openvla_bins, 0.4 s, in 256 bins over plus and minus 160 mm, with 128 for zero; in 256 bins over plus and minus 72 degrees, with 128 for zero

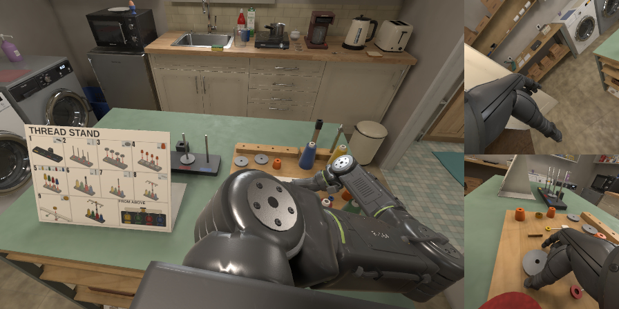R 190 163 705, -30 90 32, -77 -43 48, 46, tips 13 -1 105, 13 79 106, 5 36 63, -8 33 55, -18 33 50. L -417 224 -29, 0 74 67, 99 12 -13, 81, tips 13 10 103, 18 -89 104, 3 -90 105, -11 -90 102, -24 -88 86. Base. Head -80 42. Camera 616, 0 -74 -67

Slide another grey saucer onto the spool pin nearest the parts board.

128 129 130 128 128 128 137 128 131 128 128 125 128 128 128 128 128 128 128 128 128 128 128 128 128 128 128 128 255 128 128 128 128 128 128 128 128 128 128 128 128 128 128 128 128 128 128 128 128
